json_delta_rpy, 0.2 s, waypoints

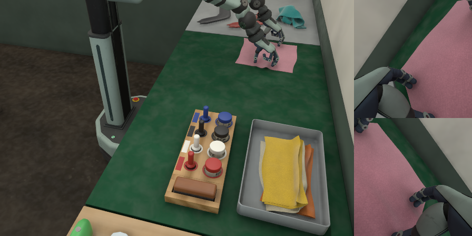R 689 -122 13, 0 0 -100, 100 -6 0, 60, tips 12 3 105, 20 76 106, 5 75 105, -8 34 55. L 711 67 13, 0 1 -100, -100 5 0, 59, tips 13 -3 105, 20 -75 105, 6 -75 105, -8 -34 56. Base. Camera 626 -1302 681, -20 72 -66, 97 26 -1

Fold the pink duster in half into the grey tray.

{"right": {"position": {"x": -0.1, "y": -0.5, "z": -1.3}, "rotation": {"roll": 0.1, "pitch": -0.1, "yaw": 0.1}, "grip": 0.49, "thumb": {"thumb_x": 1.1, "thumb_y": 14.1, "thumb_z": -1.0}, "index": {"index_x": -1.0, "index_y": -7.4, "index_z": 0.0}, "middle": {"middle_x": 0.2, "middle_y": -7.9, "middle_z": -1.0}, "ring": {"ring_x": 0.0, "ring_y": 0.0, "ring_z": -3.0}}, "left": {"position": {"x": -1.0, "y": 0.5, "z": -3.3}, "rotation": {"roll": 0.0, "pitch": 0.1, "yaw": 0.0}, "thumb": {"thumb_x": 0.0, "thumb_y": -0.7, "thumb_z": 0.5}, "index": {"index_x": -0.1, "index_y": -0.1, "index_z": 0.0}, "middle": {"middle_x": 0.0, "middle_y": -0.4, "middle_z": 0.2}, "ring": {"ring_x": 0.0, "ring_y": 0.0, "ring_z": 0.1}}, "base": {"forward": 0.0, "left": -0.3, "turn_left": 0.0}}
